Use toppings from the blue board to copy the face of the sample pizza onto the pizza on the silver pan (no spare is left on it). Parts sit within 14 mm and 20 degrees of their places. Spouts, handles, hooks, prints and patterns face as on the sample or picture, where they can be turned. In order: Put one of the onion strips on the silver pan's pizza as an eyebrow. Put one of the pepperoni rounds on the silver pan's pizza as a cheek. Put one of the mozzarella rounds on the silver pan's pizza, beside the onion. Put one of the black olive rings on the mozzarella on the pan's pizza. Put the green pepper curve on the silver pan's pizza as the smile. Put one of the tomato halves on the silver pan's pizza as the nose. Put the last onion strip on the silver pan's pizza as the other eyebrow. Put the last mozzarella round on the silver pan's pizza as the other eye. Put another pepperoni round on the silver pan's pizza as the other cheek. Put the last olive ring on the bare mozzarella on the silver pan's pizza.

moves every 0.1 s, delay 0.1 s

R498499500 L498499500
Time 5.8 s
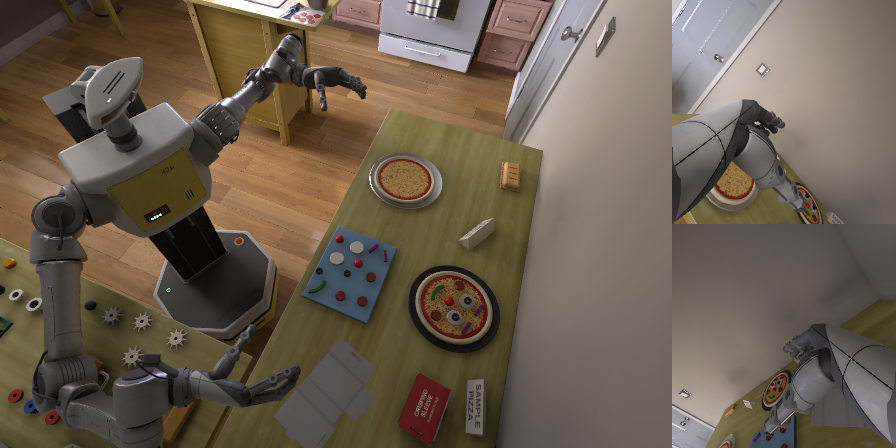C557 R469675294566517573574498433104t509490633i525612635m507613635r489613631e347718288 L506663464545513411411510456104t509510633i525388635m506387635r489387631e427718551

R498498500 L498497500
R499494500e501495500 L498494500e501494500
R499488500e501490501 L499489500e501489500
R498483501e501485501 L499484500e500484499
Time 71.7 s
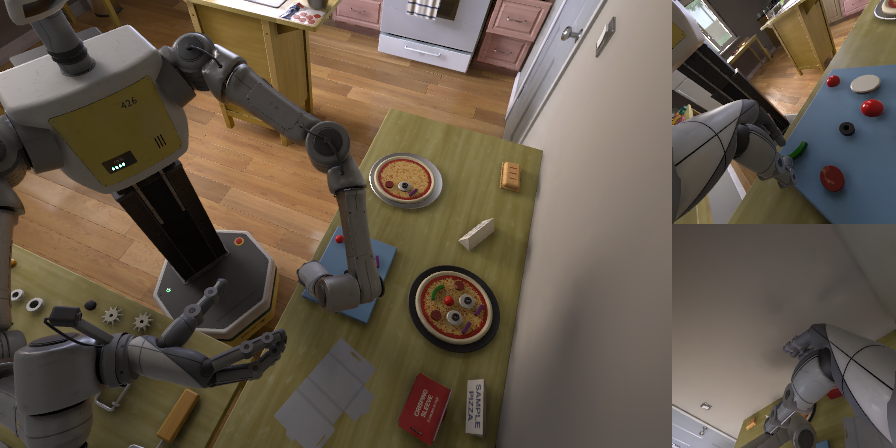C557 R469620294566517573574499433104t509490633i525612635m507613635r489613631e347663287 L488734351498600502558503419008t517467622i518432623m507453580r489457571e495653404

L499509501
L500508502
L499506502
L499503501
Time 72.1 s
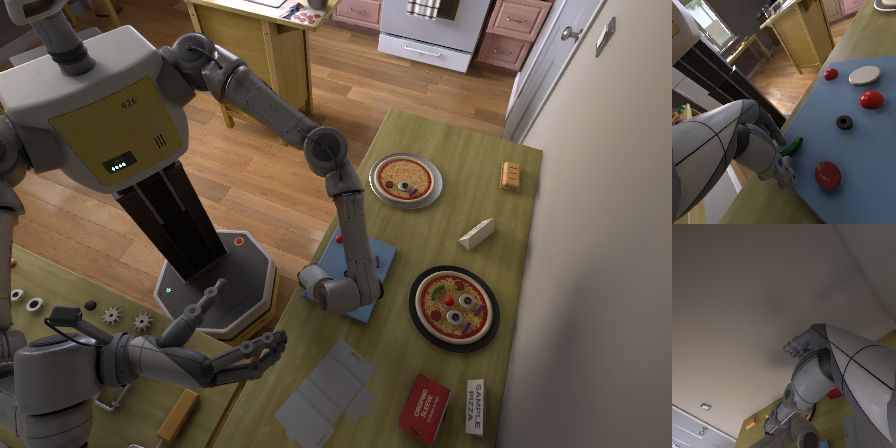C557 R469620294566517573574499433104t509490633i525612635m507613635r489613631e347663287 L488739351498600502558503419008t517467622i518432623m507453580r489457571e493655403

L499501501
hold
Lt500499500i500501500
L500500501t501496501i501504501
hold
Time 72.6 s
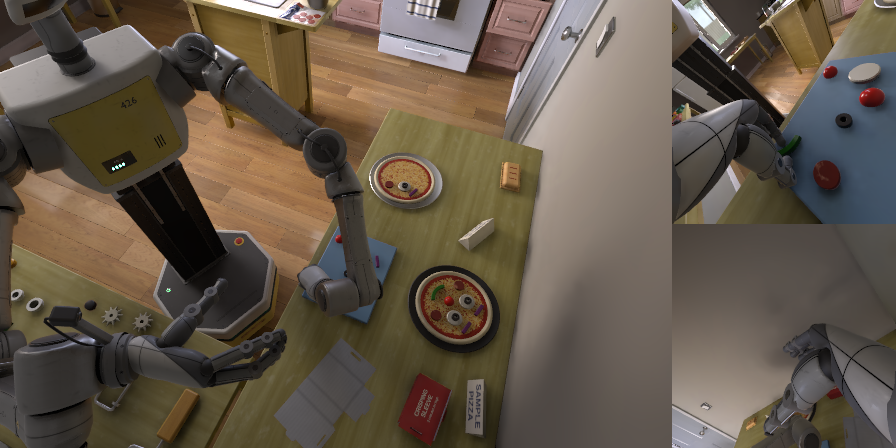C557 R469620294566517573574499433104t509490633i525612635m507613635r489613631e347663287 L487739351498600502558503419007t517466622i518433623m507453580r489457571e493655403

Lt500496500i500504500
Lt501495500i500505500
Lt501495500i500505500
Lt500499500i500500501
Lt500499499i500501499m500500499r500500499
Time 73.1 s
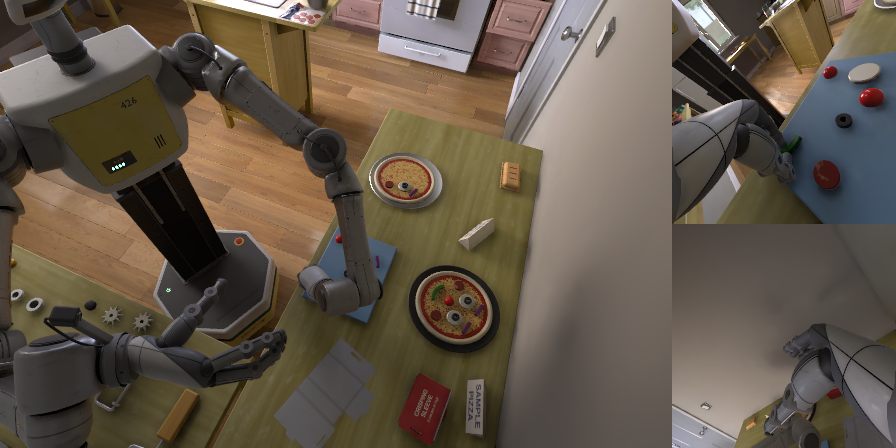C557 R469620294566517573574498433104t509490633i525612635m507613635r489613631e347663288 L487739351498600502558503419000t518461623i519437624m507453580r489457571e493655403

Lm500500497r500500498
L500498502t500497499i500503499r500500497
L500495502m500500497
L499492501
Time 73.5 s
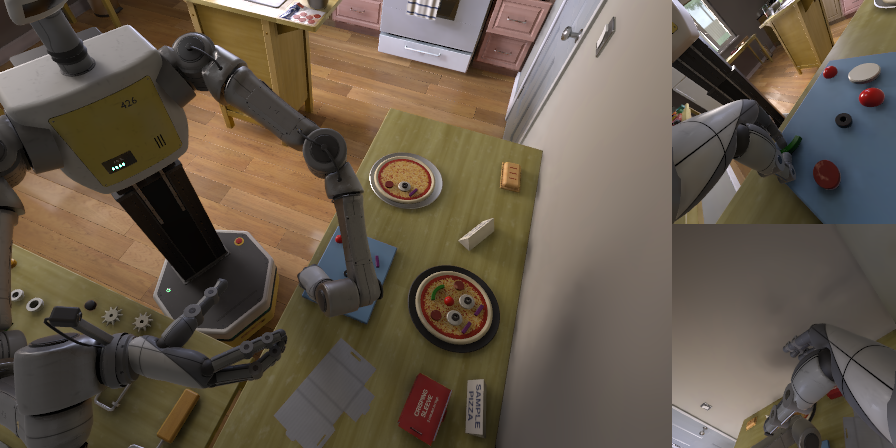C557 R469620294566517573574499433104t509490633i525612635m507613635r489613631e347663287 L488739351498600502558503419000t518461622i519437623m507453577r489456569e494655403

L498490501
L499489501
L500489502
L500490502
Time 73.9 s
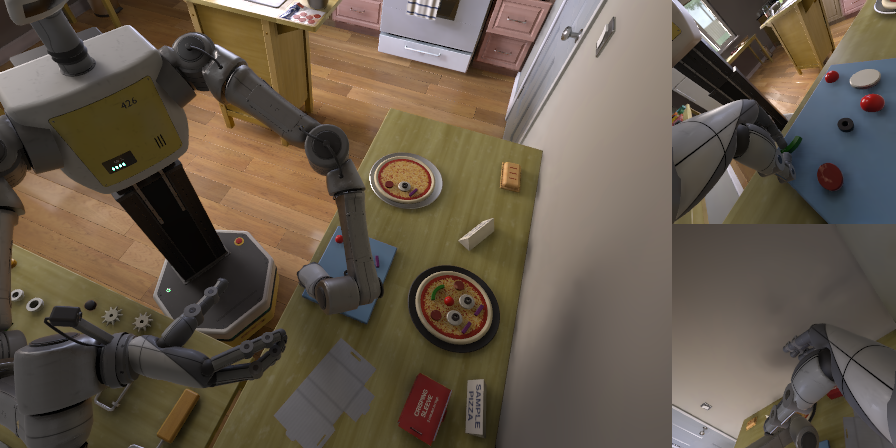C557 R469620294566517573574498433104t509490633i525612635m507613635r489613631e347663287 L488735351498600502558503419000t518461622i519437624m507453576r489457568e495652404

L499491501
L499493501
hold
hold
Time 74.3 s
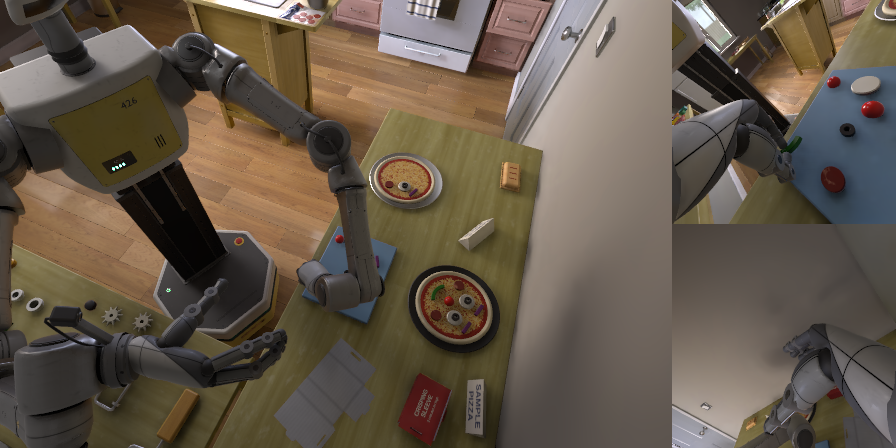C557 R469620294566517573574499433104t509490633i525612635m507613635r489613631e347663287 L488732351498600502558503419000t518461622i519437624m507453576r489457568e496651405

hold
hold
hold
L500500502
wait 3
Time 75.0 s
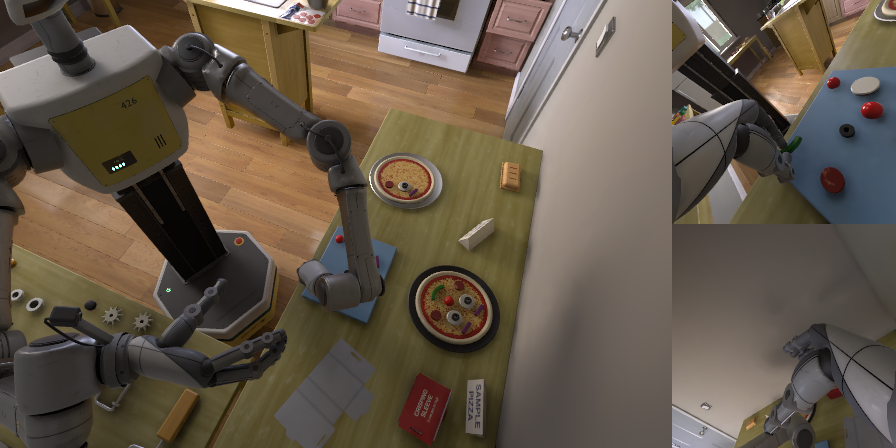C557 R469620294566517573574499433104t509490633i525612635m507613635r489613631e347663287 L488732352498600502558503419000t518461622i519437624m507453576r489457568e496651405

L500495502500497500500
L501490503500493500500
L504486508500489500500
L507484514500485500500
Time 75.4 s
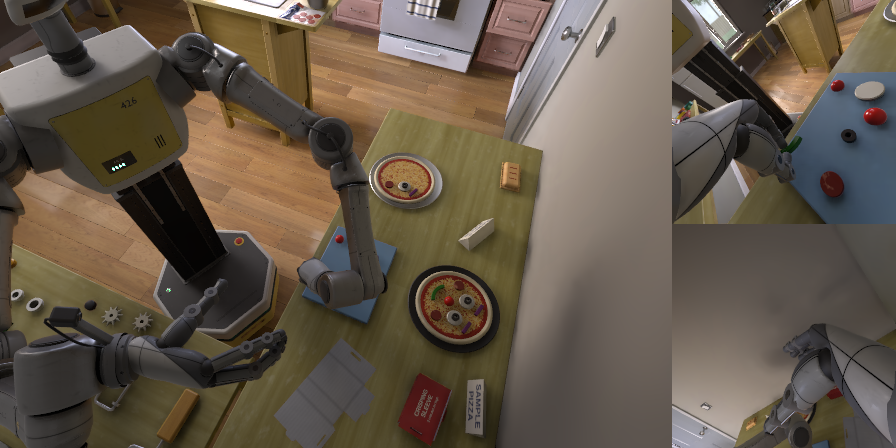C557 R469620294566517573574499433104t509490633i525612635m507613635r489613631e347663287 L489729353498600502565503424000t518461622i519437624m507453576r489457568e498649408

L510486520500482500500
L513488523500481500500e515493530
L514491524500481500500
L514493523500481500500
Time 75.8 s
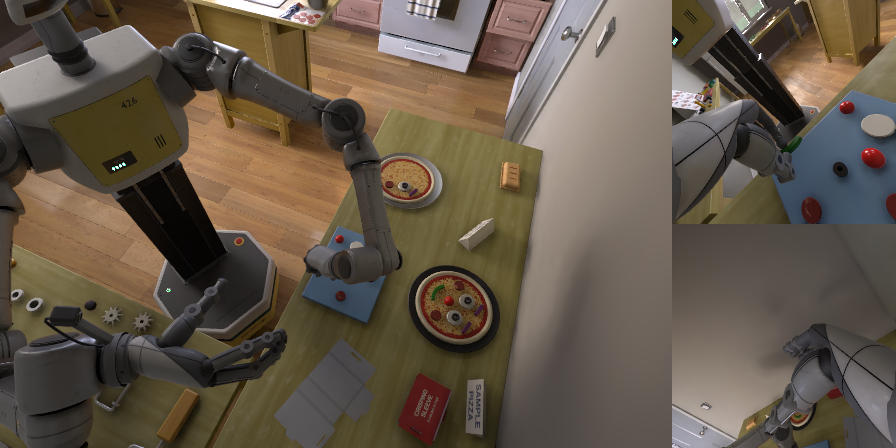C557 R469620294566517573574499433104t509490633i525612635m507613635r489613631e347663287 L494724361499600502583502445000t518461622i519437624m507453576r489457568e505646422

L513495524500480501500
L513495525499480501500
L514496525500481500500
L514497525500481500500
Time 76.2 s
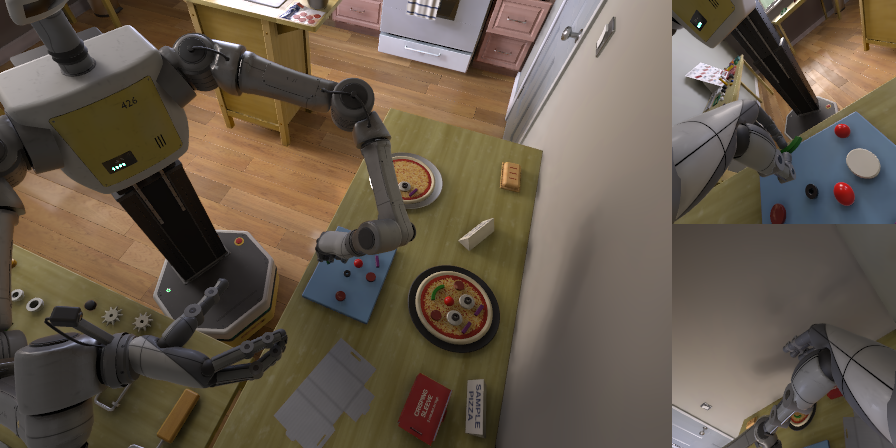C557 R469620294566517573574499433104t509490633i525612635m507613635r489613631e347663287 L500722371498600501596502471000t518461622i519437624m507453576r489457568e510645438

L513497524500481500500
L513498524500481500500
L513498524500481500500
L513499525500481500500
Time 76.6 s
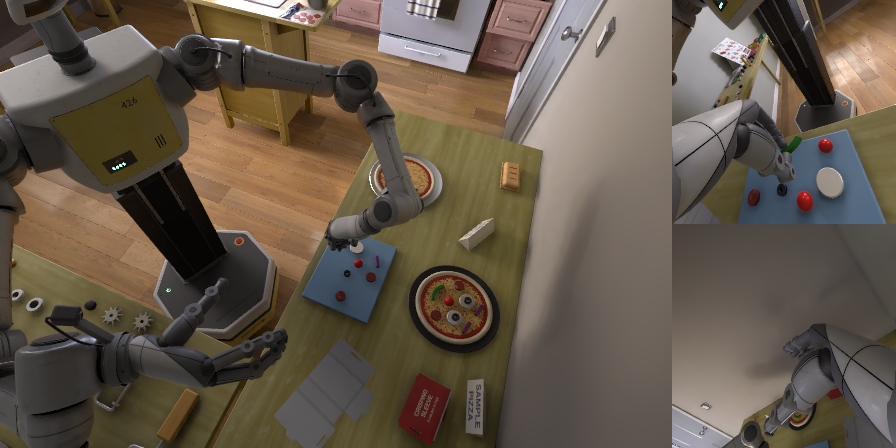C557 R469620294566517573574499433104t509490633i525612635m507613635r489613631e347663287 L507722381498600500600502500000t518461622i519437624m507453576r489457568e512643454

L513499525499480500500
L513499524499480500500
L513499525500481500500
L512499525500481500500
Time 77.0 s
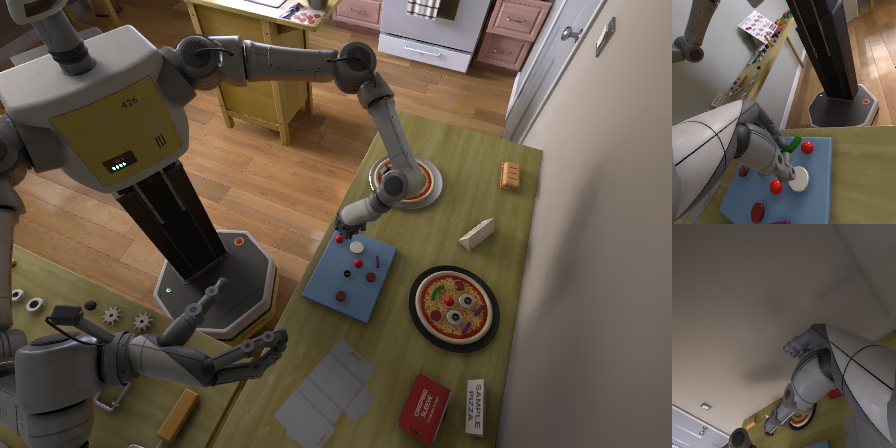C557 R469620294566517573574499433104t509490633i525612635m507613635r489613631e347663288 L513722392498600500596502529000t518461622i519437624m507453576r489457568e511641469

L512499524500481500500
L512499524500481500500
L512499525500481500500
L511499525499481500500
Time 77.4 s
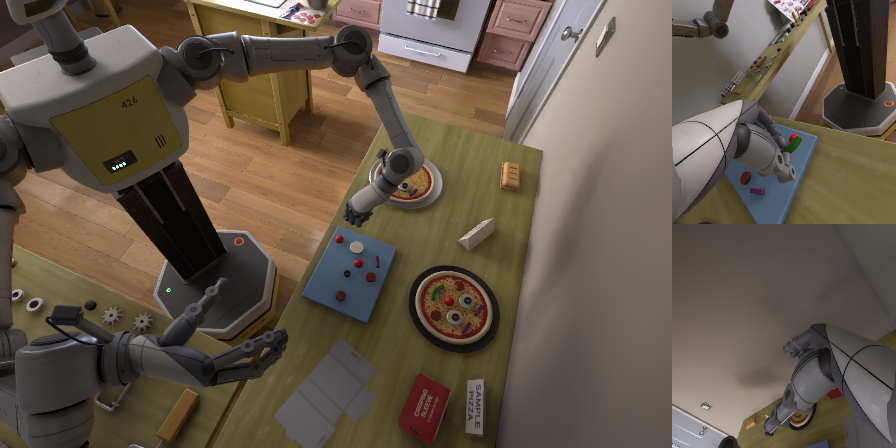C557 R469620294566517573574499433104t509490633i525612635m507613635r489613631e347663288 L519722402498600499584502555000t518461622i519437624m507453576r489457568e508638483

L511498525499481500500
L511499524500481500500
L512499524500480500500
L511499525500480500500
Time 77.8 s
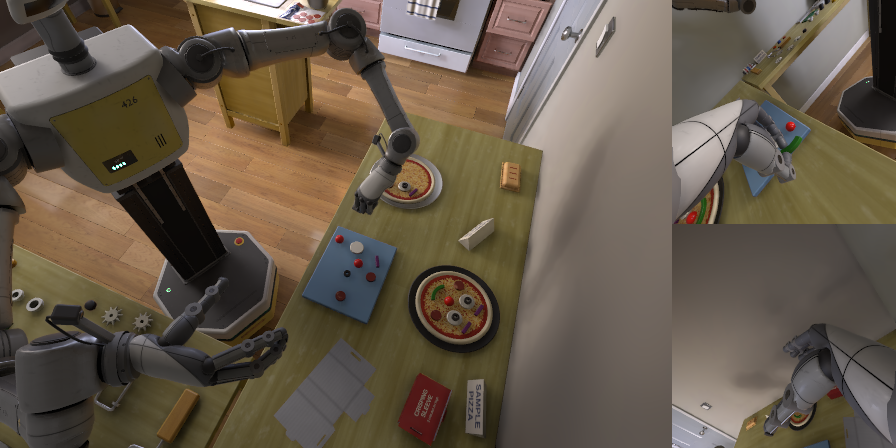C557 R469620294566517573574499433104t509490633i525612635m507613635r489613631e347663288 L524722413498600498564503577000t518461622i519437624m507453576r489457568e504633495

L511499525500481499500
L511499525500481499500
L511499525500481500500
L510499526500481500500
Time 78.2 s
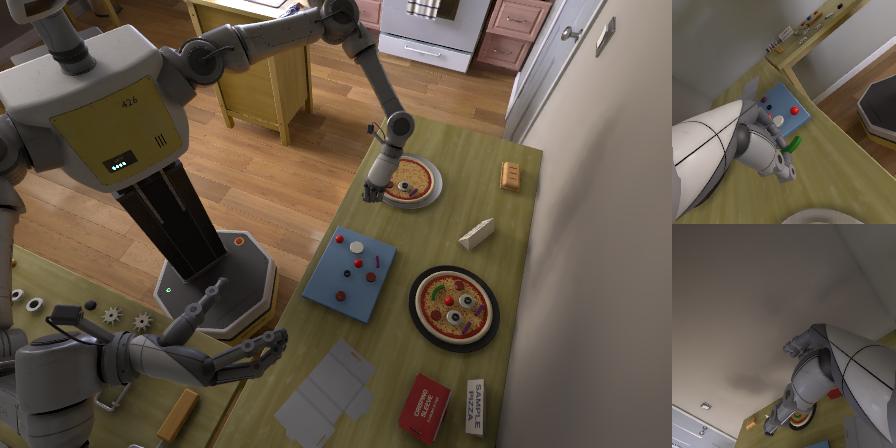C557 R469620294566517573574499433104t509490633i525612635m507613635r489613631e347663288 L530722423499600498540502592000t518461622i519437624m507453576r489457568e499628504

L510499525500481499500
L510499525500481499500
L509500525500481500500
L510500525500480500500
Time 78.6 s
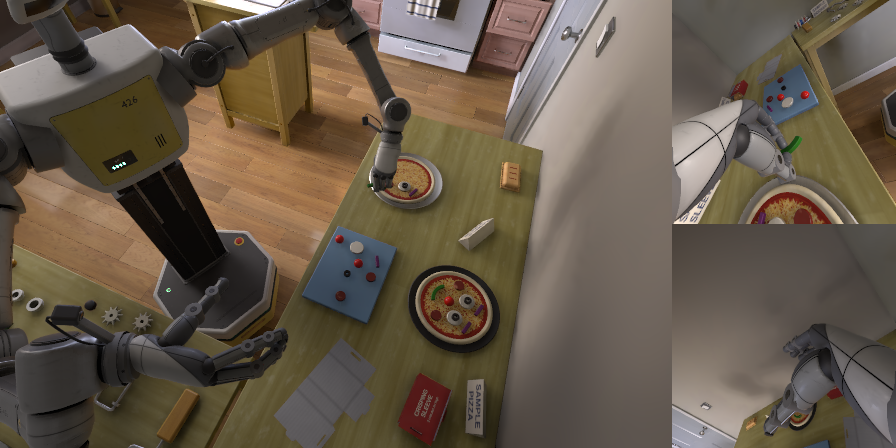C557 R469620294566517573574499433104t509490633i525612635m507613635r489613631e347663288 L535722434499600498512502599000t518461622i519437624m507453576r489457568e494622511

L510500525500480499500
L510501525500481499500
L509502525500481499500
L510501525500481499500
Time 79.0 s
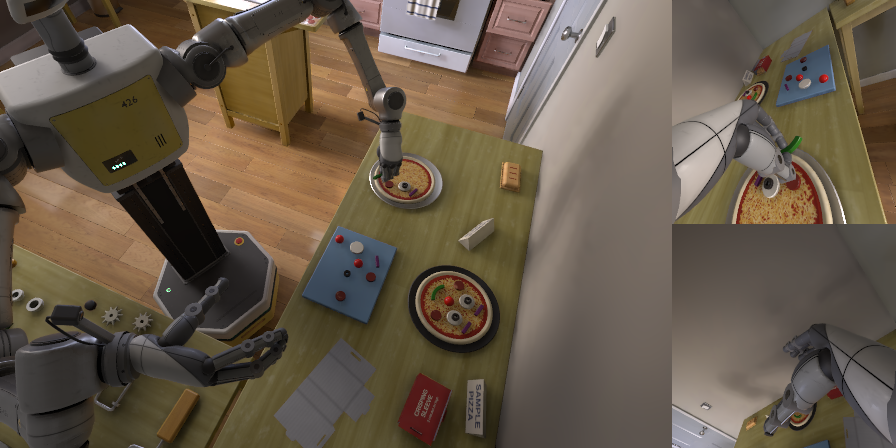C557 R469620294566517573574499433104t509490633i525612635m507613635r489613631e347663288 L540723445500600498483502598000t518461622i519437624m507453576r489457568e490617516

L509502525500481499500
L509503524500482499500
L506504519500485499500
L504503513500489499500
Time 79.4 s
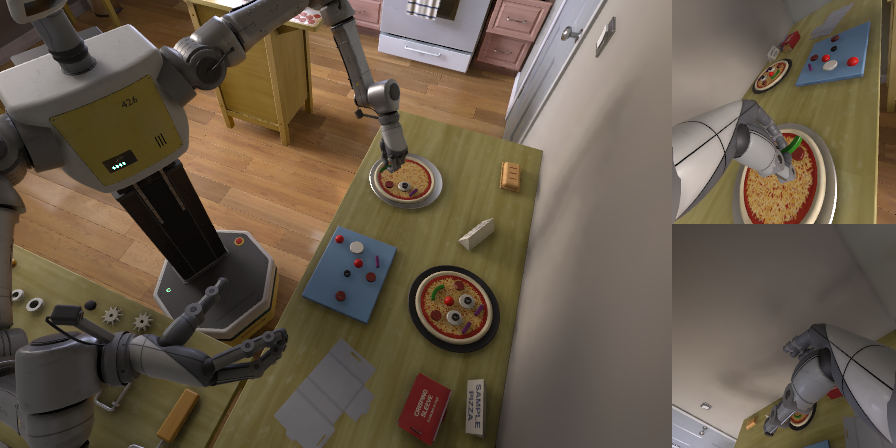C557 R469620294566517573574499433104t509490633i525612635m507613635r489613631e347663288 L545724454501600497458503591000t518461622i519437624m507453576r489457568e487613518

L502503510500492499500
L502502509500493499500
L501503509501493500500
L501505509501491500500
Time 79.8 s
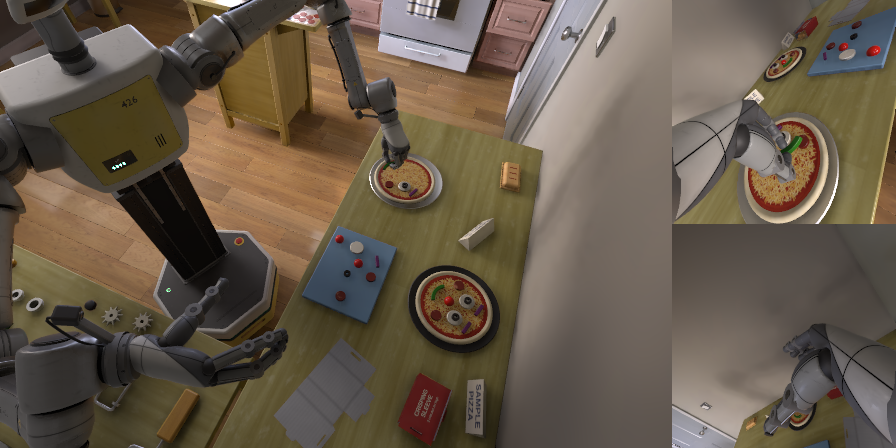C557 R469620294566517573574499433104t509490633i525612635m507613635r489613631e347663288 L547726459500600498448502585000t518461622i519437624m507453576r489457568e485614520

L502506511500489499500e486529522
L503507515500488499500e481535527
L503508513500488499500
L503512510500487499500
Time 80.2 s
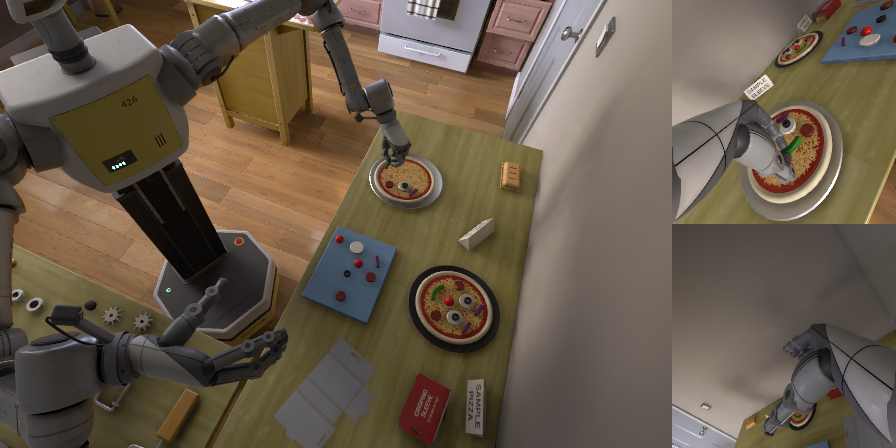C557 R469620294566517573574498433104t509490633i525612635m507613635r489613631e347663288 L548730464501600498434502575000t518461622i519437624m507453576r489457568e478627530

L502516506500489499500
L500518502500494499500
L499515499500498499500
L499511499t500498500r500499499
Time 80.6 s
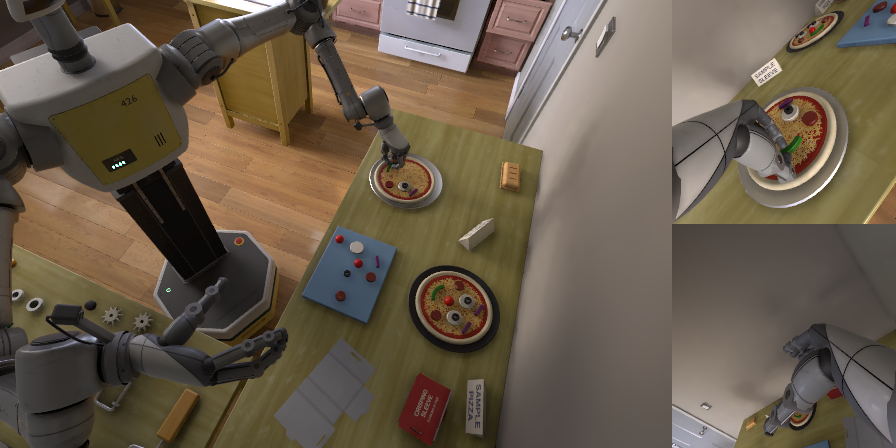C557 R469620294566517573574499433104t509490633i525612635m507613635r489613631e347663288 L549737465501600498426502568000t518461622i519437624m507453576r489457568e473642534

L499506500t500499500i500501500
Lt500500499i500499500r500501500
L498499500t500501500r500501501
Lt500501500
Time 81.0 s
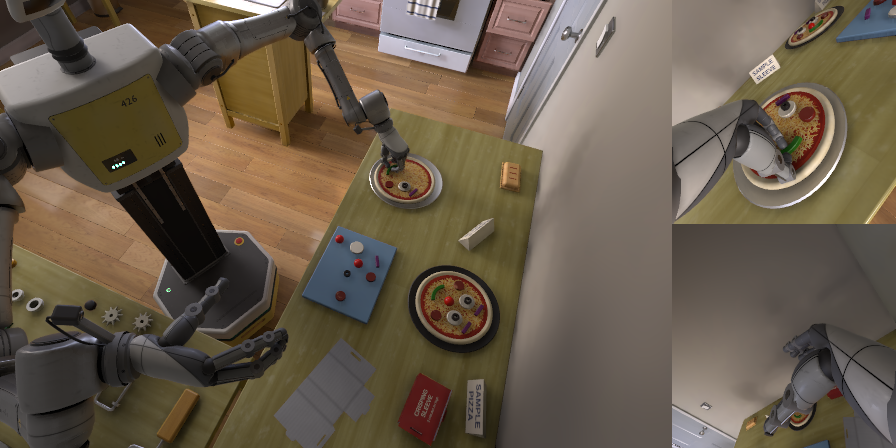C557 R469620294566517573574499433104t509490633i525612635m507613635r489613631e347663288 L549739465502600498427502568001t518462622i519436624m507453576r489457568e473645534

Lt500501500i500499500
Lt500502500i500498500
Lt499504500i499496500
Lm500500501r500500501
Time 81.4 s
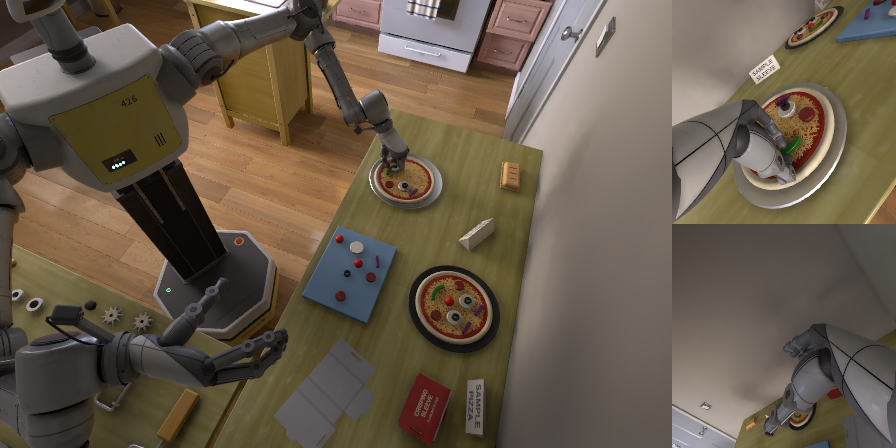C557 R469620294566517573574499433104t509490633i525612635m507613635r489613631e347663288 L549739465502600498427502568004t517464622i519434624m507453576r489457568e473645534

Lm500500502r500500502
Li500499500r500500502
Lt500501500m500500502r500500502
Lm500500502
Lm500500502
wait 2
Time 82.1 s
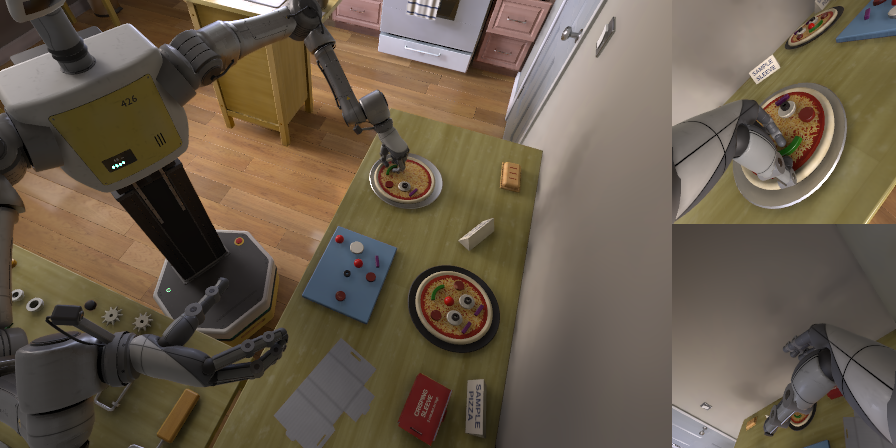C557 R469620294566517573574499433104t509490633i525612635m507613635r489613631e347663288 L549739465502600498427502568008t517467622i518432624m507453580r489457571e473645534

hold
L498498500
hold
L498498499
hold
L498498500
hold
L499497500t500502500i500498500
L499490500t499505500i499495500
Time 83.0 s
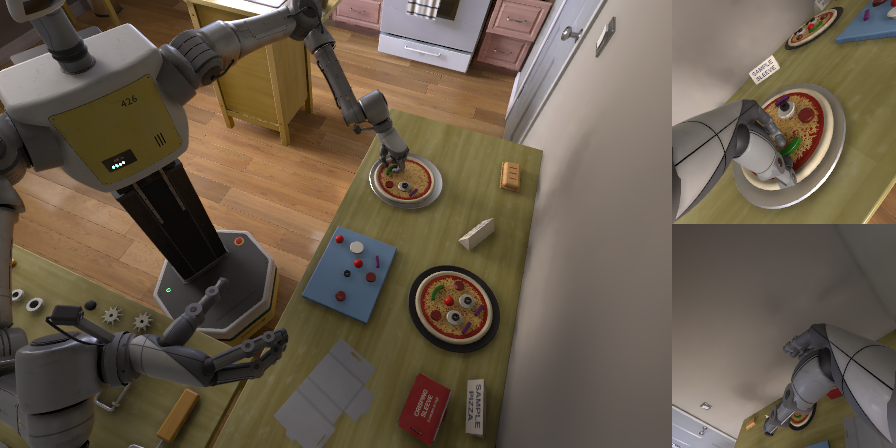C557 R469620294566517573574499433104t509490633i525612635m507613635r489613631e347663288 L549739465502600498427502568008t517467622i518432624m507453580r489457571e473644534

L498480498500499500500t499508500i499492500
L495470490
L491466479500499500500
L486471464500498500500
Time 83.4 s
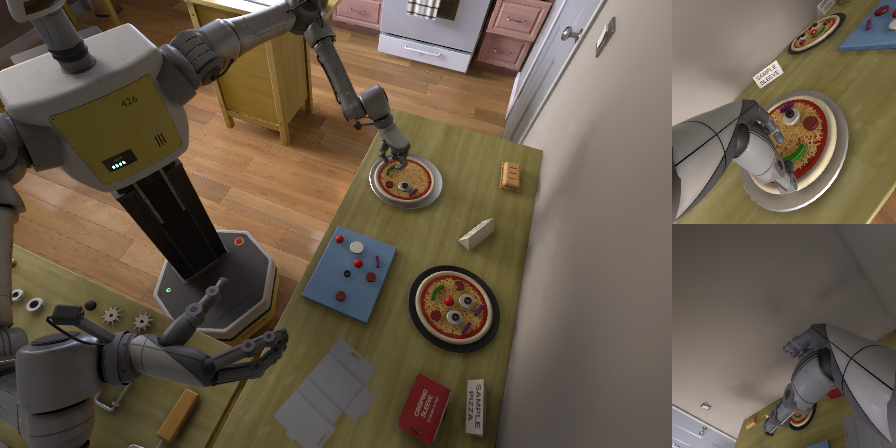C557 R469620294566517573574499433104t509490633i525612635m507613635r489613631e347663288 L548730462502600498426503567020t516474622i517424624m507453580r489457571e473637535

L483480453500497500500
L481488448500497500500
L481493446500498500500
L481495446500498500500
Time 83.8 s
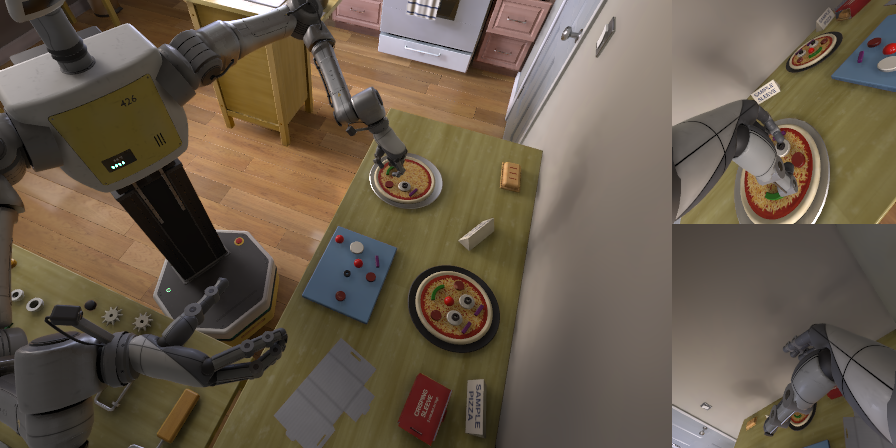C557 R469620294566517573574499433104t509490633i525612635m507613635r489613631e347663288 L541723442502600499423502564021t515475622i517423624m507453580r489457571e477648530

L480496446500498500500
L480497446499498500500
L481498446499498500500
L480499446500498500500
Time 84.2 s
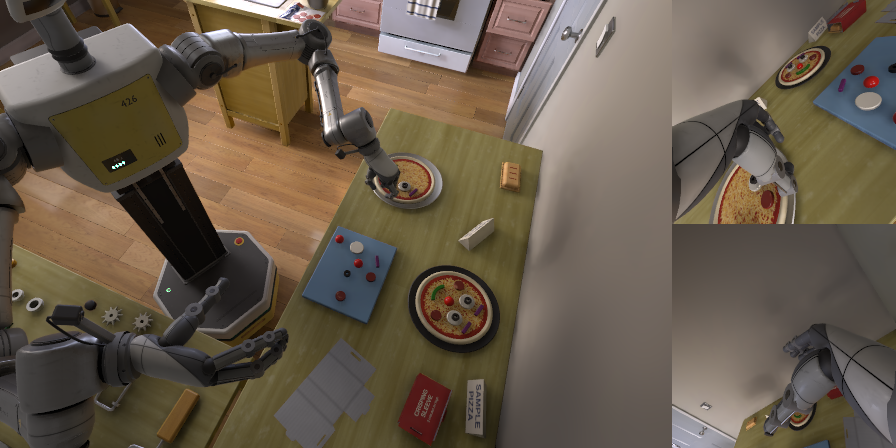C557 R469620294566517573574499433104t509490633i525612635m507613635r489613631e347663288 L533722419502600499421502561021t515475622i517423624m507453580r489457571e484665517

L480500447500497500500
L481501447
L481502447499498500500
L481505448500498500500e510530446
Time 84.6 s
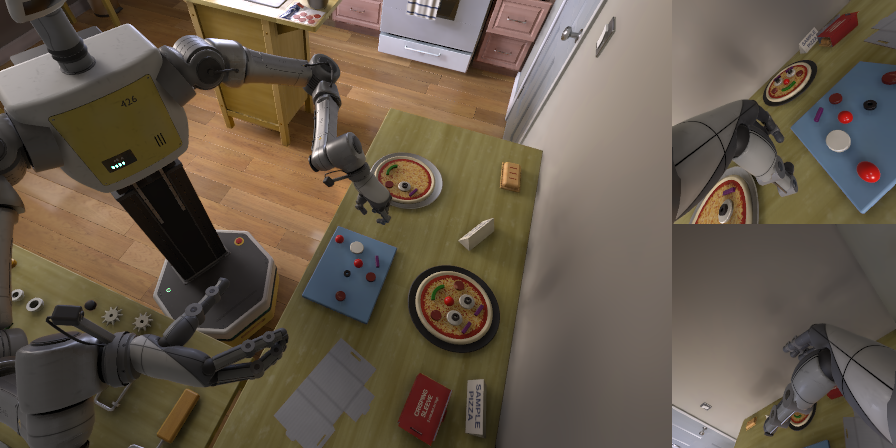C557 R469620294566517573574499433104t509490633i525612635m507613635r489613631e347663288 L525723396502600499419502558021t515475622i517423624m507453580r489457571e489680497

L482508451500498500500e507526448
L485511458499498500500e501523455
L488514468499498500500e497519465
L491515481
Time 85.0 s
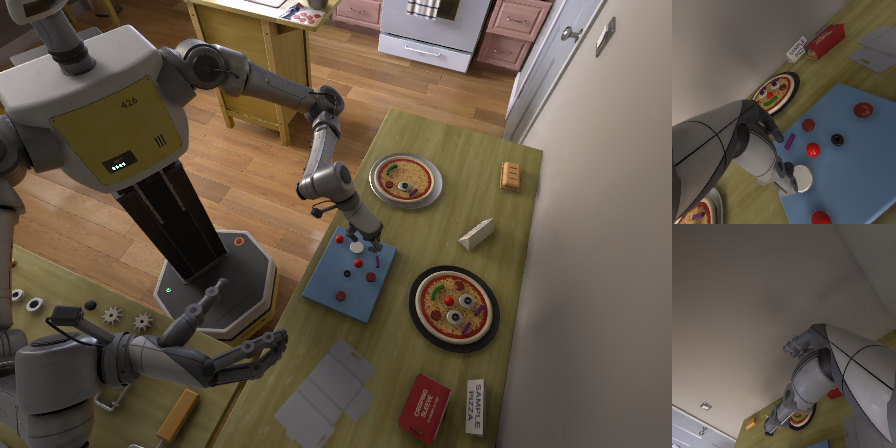C557 R469620294566517573574499433104t509490633i525612635m507613635r489613631e347663288 L519727376501600499417502555021t515475622i517423624m507453580r489457571e490690478

L495514492500499499500
L498507498
L499502500
hold
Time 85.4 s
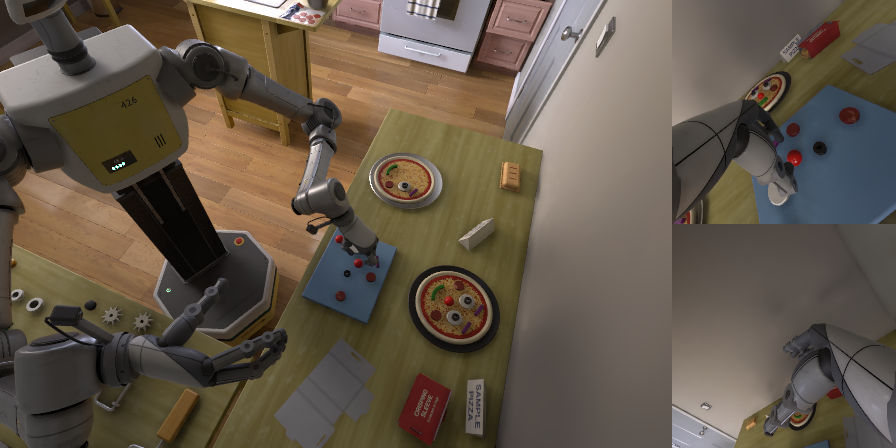C557 R469620294566517573574498433104t509490633i525612635m507613635r489613631e347663288 L517732372502600499416502554021t515475622i517423624m507453580r489457571e488693476

hold
L500503500
L500507501
L499510501
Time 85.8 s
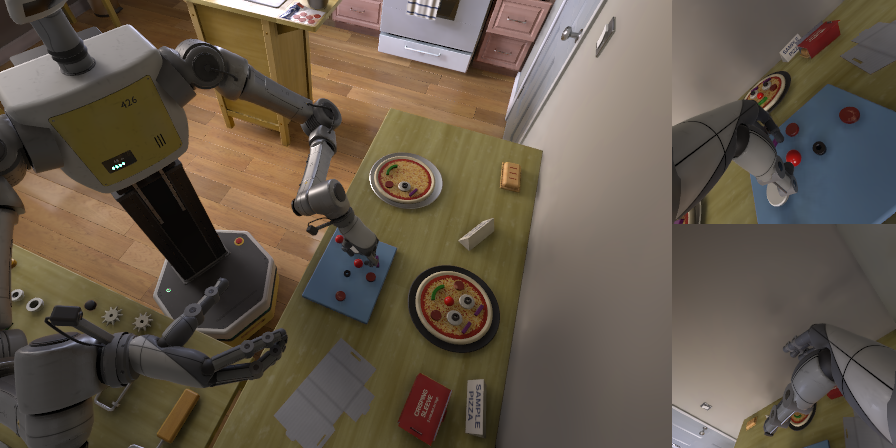C557 R469620294566517573574499433104t509490633i525612635m507613635r489613631e347663288 L517734372502600499416503554021t515475622i517423624m507453580r489457571e488693476

L499511501
L499511501
L499509500
L499506500
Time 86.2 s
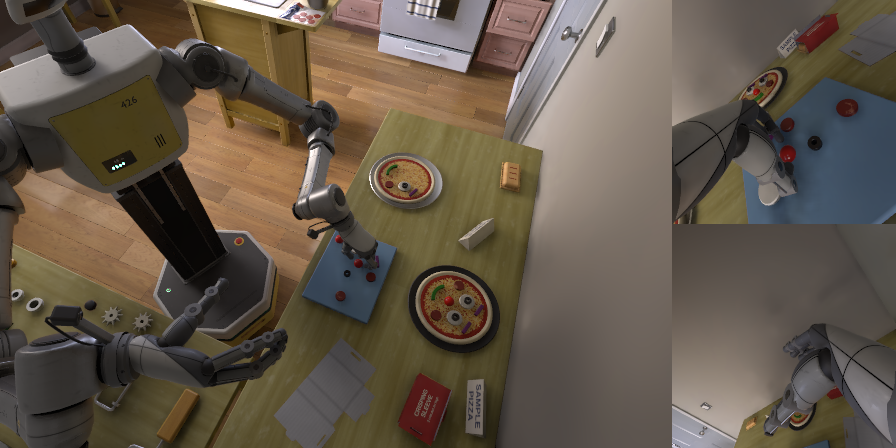C557 R469620294566517573574499433104t509490633i525612635m507613635r489613631e347663288 L517738372502600499416502554021t515475622i517423624m507453580r489457571e486695476

L499503501
L499501501
hold
Lt500498500i500502500
Lt501495500i501505500
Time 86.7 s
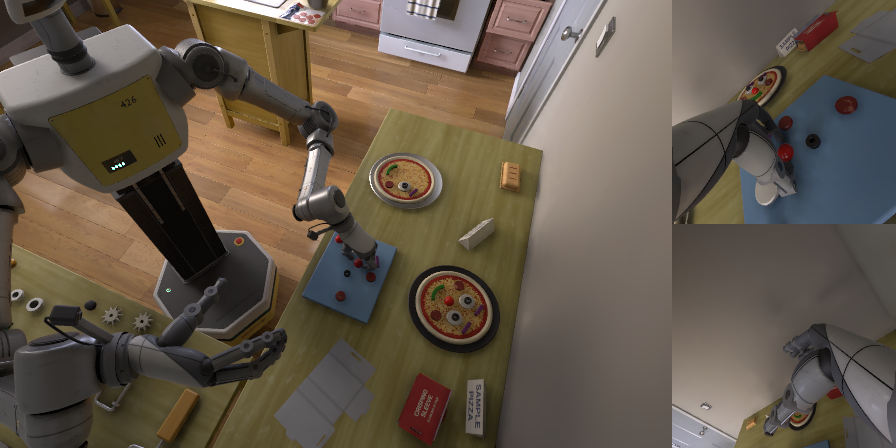C557 R469620294566517573574498433104t509490633i525612635m507613635r489613631e347663288 L517739372502600499416503554021t516475622i517423624m507453580r489457571e486696476

hold
Lt501495500i501505500
Lt501496500i500505500
Lt501496500i500505500
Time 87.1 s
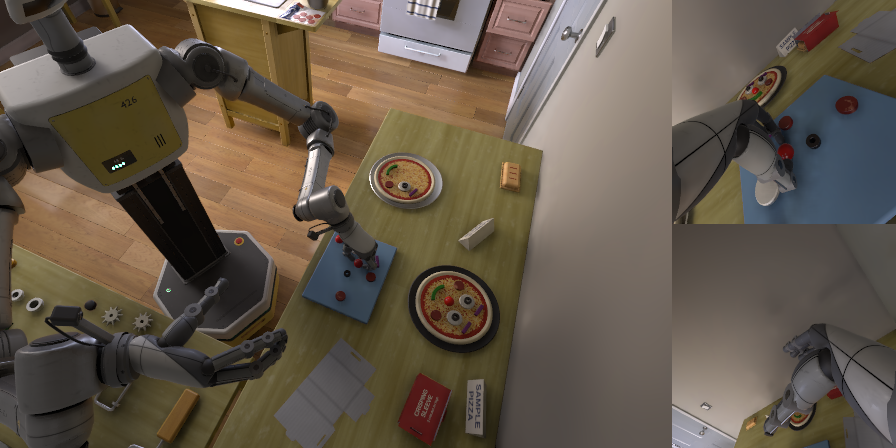C557 R469620294566517573574499433104t509490633i525612635m507613635r489613631e347663288 L517739372502600499416503554012t516470622i518429623m507453580r489457571e486696476

Lt501496500i500505500
Lt500499500i500502500
Lt500496499i501504498m500500497r500500497
Lt500496499
Lt500495499i501505499m500500496r500500497
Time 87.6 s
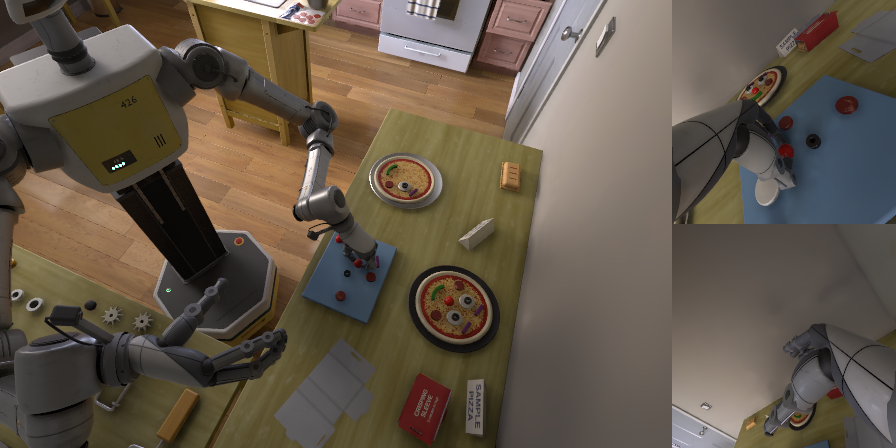C557 R469620294566517573574499433104t509490633i525612635m507613635r489613631e347663288 L517739372502600499416503554009t517468622i518431623m507453578r489457569e486696476

L499498500t500495499m500500497r500500497
L499495500t500495499m500500497r500500497
L499492500t500495499m500500497r500500497
L499490501
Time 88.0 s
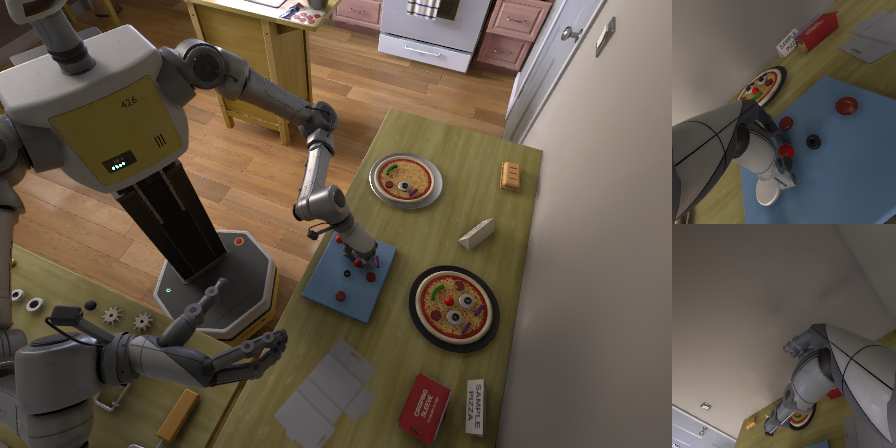C557 R469620294566517573574499433104t509490633i525612635m507613635r489613631e347663288 L517738372502600499416503554009t517467622i518431624m507453574r489457565e486695476

L499489501t500495499i500505498m500500497r500499498
L499488501
L499489500
L499490500t500495498m500499498r500499498
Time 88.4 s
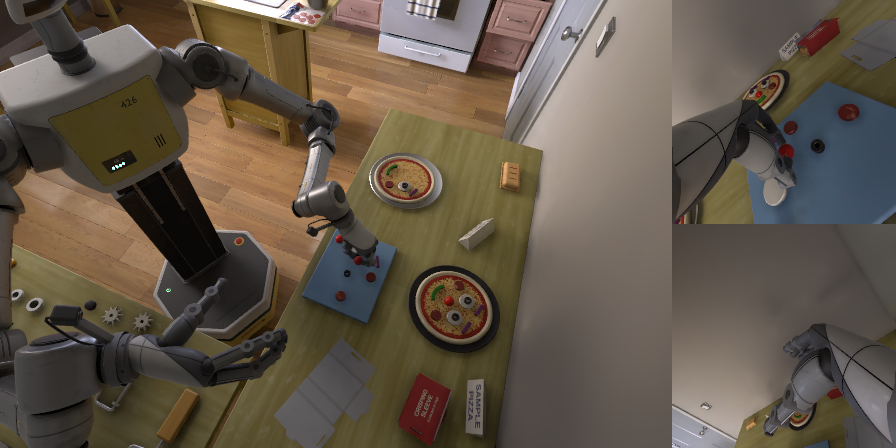C557 R469620294566517573574498433104t509490633i525612635m507613635r489613631e347663288 L517733372502600499416503554009t517467622i518431624m507453571r489456563e487694476

hold
L499497501
hold
hold
L501492503500498500500
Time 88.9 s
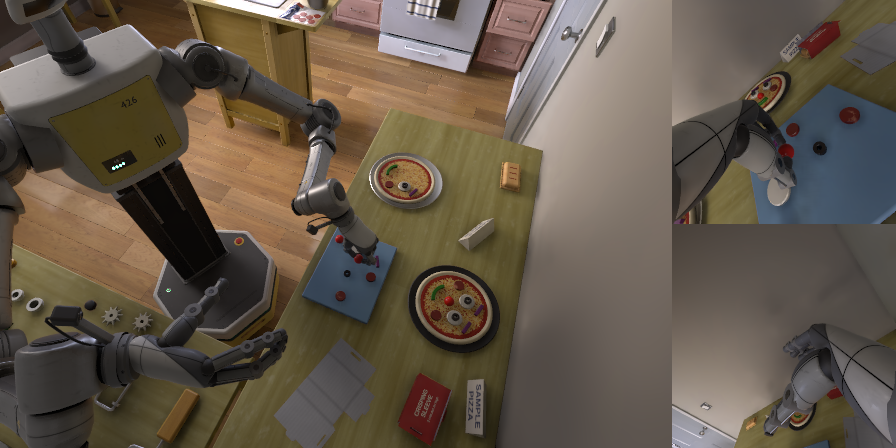C557 R469620294566517573574499433104t509490633i525612635m507613635r489613631e347663288 L517732372502600499416503554009t517467622i518431624m507452569r489455562e488693476

L503485507500496500500e506493501
L507481518500493500500
L513480531500490500500
L517484541500488500500
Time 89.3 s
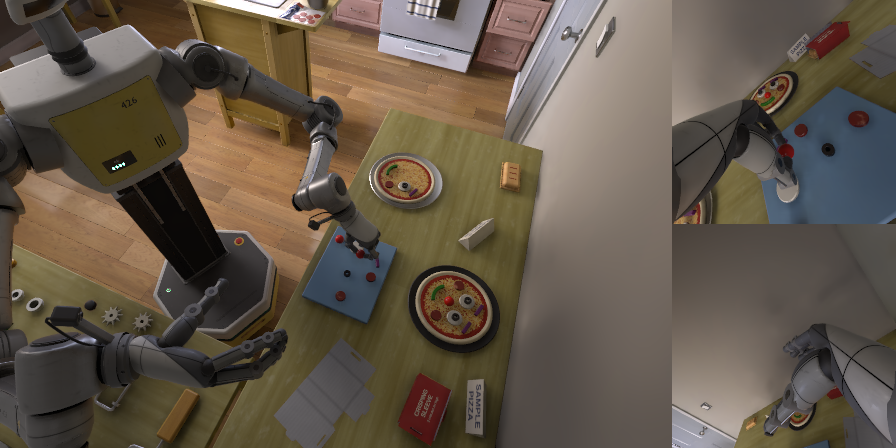C557 R469620294566517573574499433104t509490633i525612635m507613635r489613631e347663288 L520726378502600499412503548009t517467622i518431624m507452569r489455562e489690480

L520488546500488500500
L521492549500487500500e497485532
L521495549501487500500
L521497549501487500500
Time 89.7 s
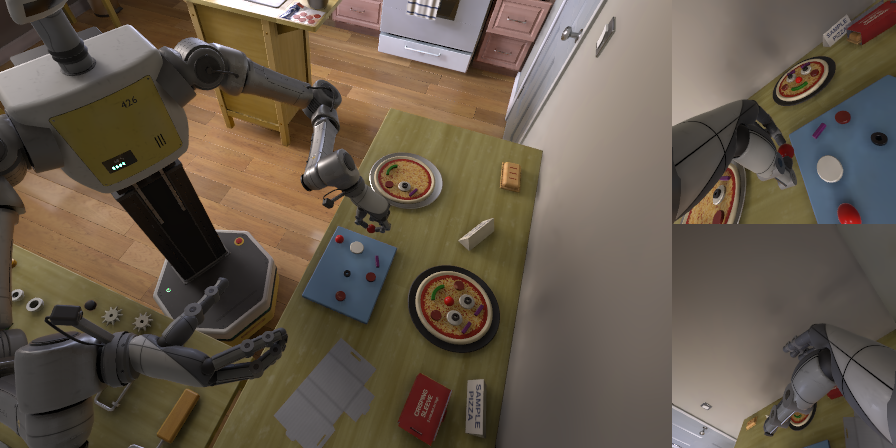C557 R469620294566517573574498433104t509490633i525612635m507613635r489613631e347663288 L529722397502600499405503530009t517467622i518431624m507452569r489455562e488684495

L521498548501487500500
L521499548501486500500
L522499549501486500500
L521500549500487499500e491487524
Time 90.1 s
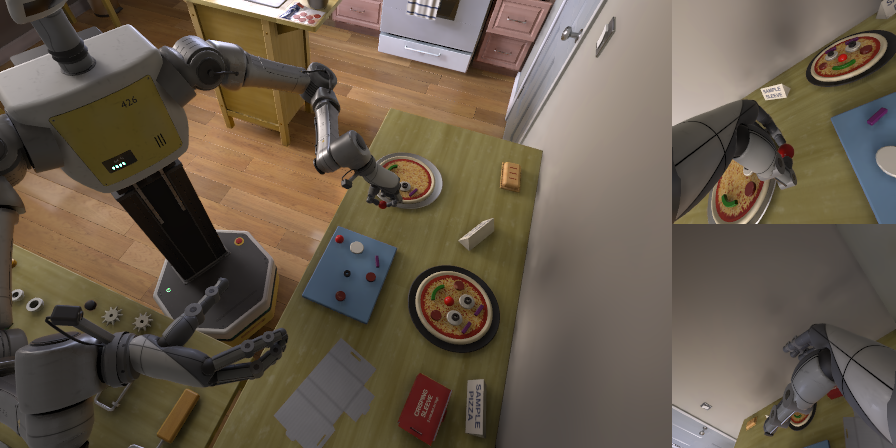C557 R469620294566517573574499433104t509490633i525612635m507613635r489613631e347663288 L539721418502600500401502511009t517467622i518431624m507452569r489455562e483679507

L521501549500487499500
L521503548501487500500
L520505547501487500500t500495499i501505498r500499500
L520509547501487499500
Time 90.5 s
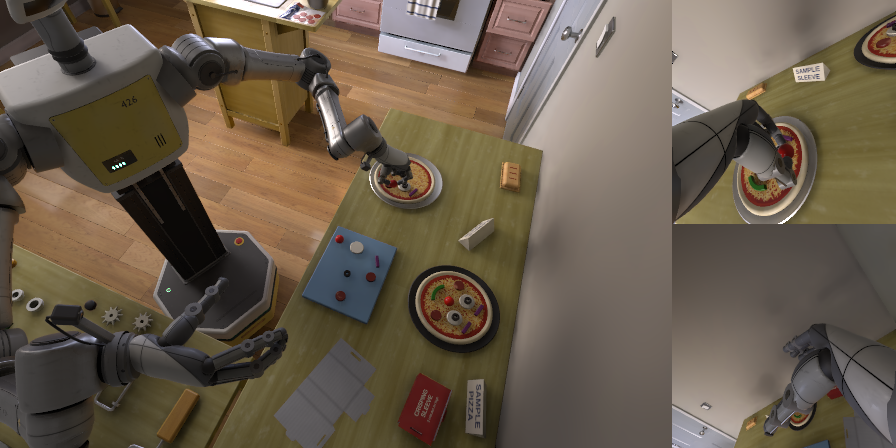C557 R469620294566517573574498433104t509490633i525612635m507613635r489613631e347663288 L549723439501600500400501492009t517467622i518431624m507452569r489455562e479675517

L519514544501487499500
L514520534500488499500e493506503
L509525523500490499500
L504524511501495499500
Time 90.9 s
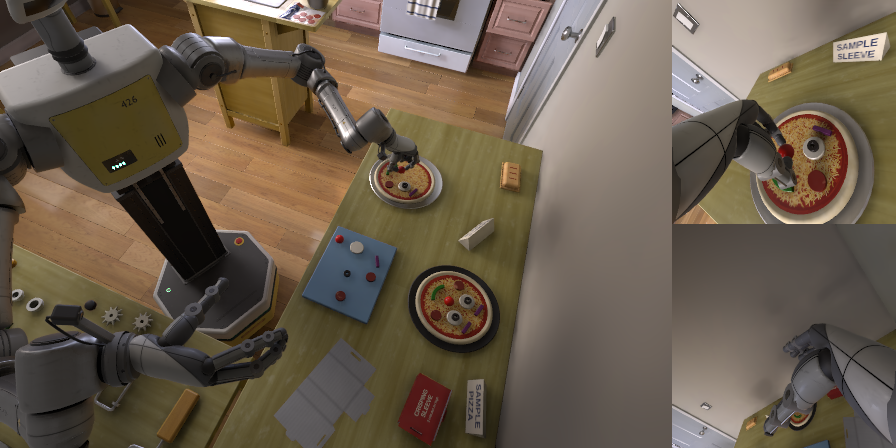C557 R469620294566517573574499433104t509490633i525612635m507613635r489613631e347663288 L556730456502600500403502474009t517467622i518432624m507452569r489454562e475677520

L500520503501498500500
L498514500
L498508500t500496499i501503499
L498503500t500499500i500501500
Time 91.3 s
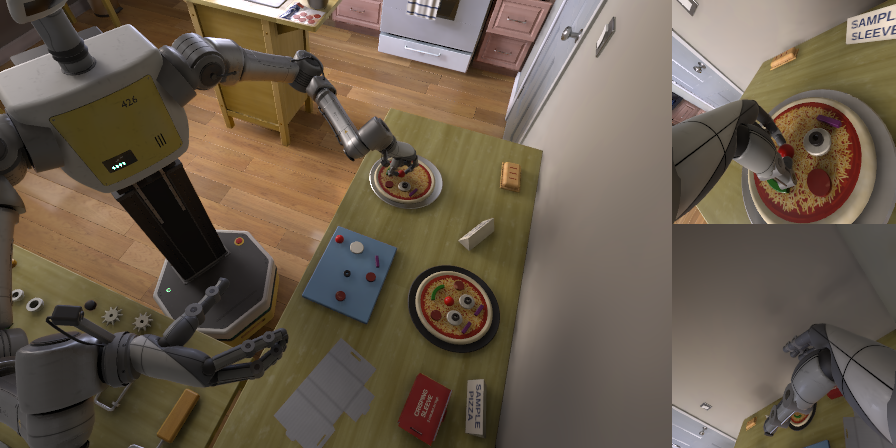C557 R469620294566517573574499433104t509490633i525612635m507613635r489613631e347663288 L557738458502600501404502471009t517467622i518432624m507452569r489454562e473681518

Lt500501500i500499500
L499499500
Lt500501500i500499500
Lt500501500i500499500
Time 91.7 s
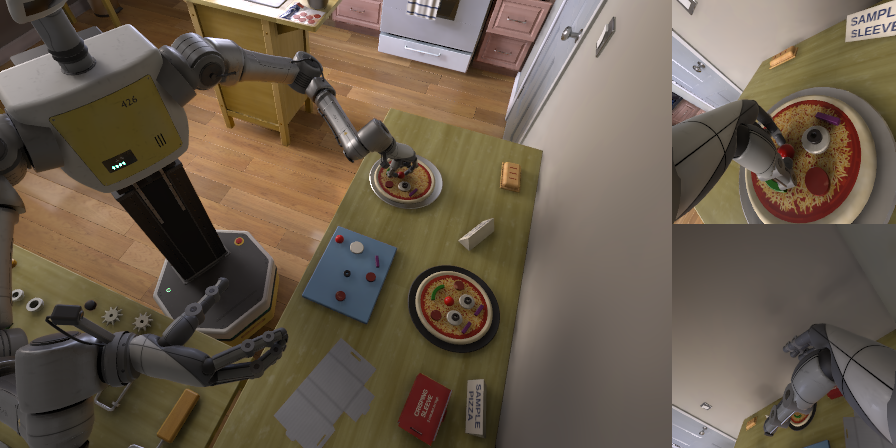C557 R469620294566517573574499433104t509490633i525612635m507613635r489613631e347663288 L557739457502600501404502471011t516469623i518430624m507452569r489454562e473681518

Lt499503500i499497500
Lt499506500i499494500m500501503r500501503
Lm500501506r500501505
Lm500500507r500501506
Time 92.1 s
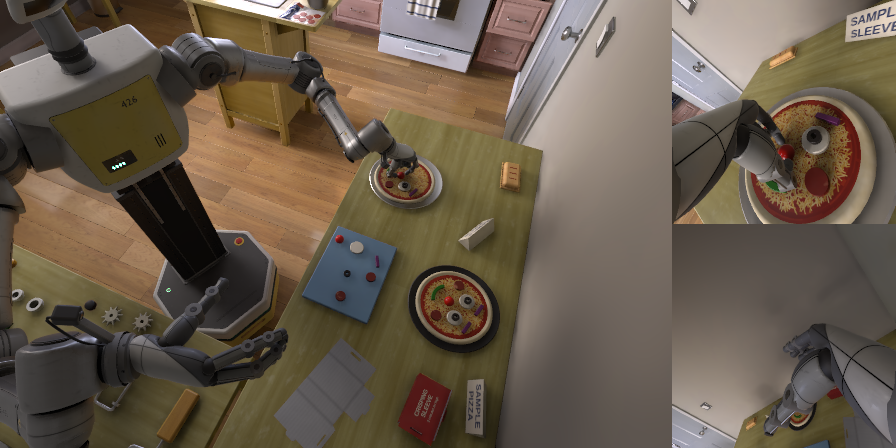C557 R469620294566517573574499433104t509490633i525612635m507613635r489613631e347663288 L557739457502600501404502471018t516473623i517426624m507453571r489455563e473681518

Lm500500507r500501505
Lr500501504
Lm500500503r500501503
hold
